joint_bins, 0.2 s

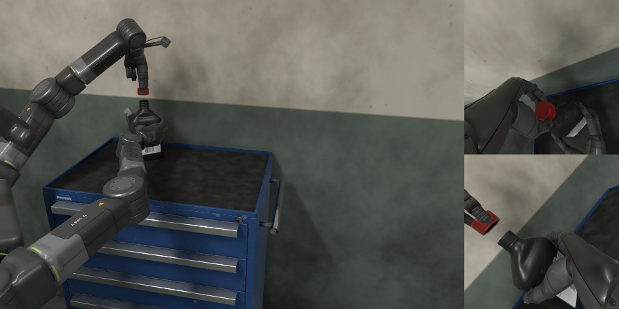R joints 108 -23 -90 50 -155 28 -21, 583 392 1090, 10 99 -13, 99 -10 1, 96, tips 15 -10 123, 21 112 120, 4 112 122, -13 111 119, -28 103 103. L joints 141 26 -98 39 66 -113 61, 588 397 1226, 0 0 -100, -41 -91 0, 32, tips 15 -23 124, 23 -70 126, 6 -70 125, -10 -43 56, -22 -42 51. Torso joints 176. Camera 125 -847 1540, 52 76 -40, 83 -56 2

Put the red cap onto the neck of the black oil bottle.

128 128 128 128 128 128 128 245 128 128 128 128 128 128 128 128 128 128 128 128 128 128 128 125 135 130 142 128 127 136 45 128 128 128 128 128 128 128 128 128 128 128 128 128 128 128 128
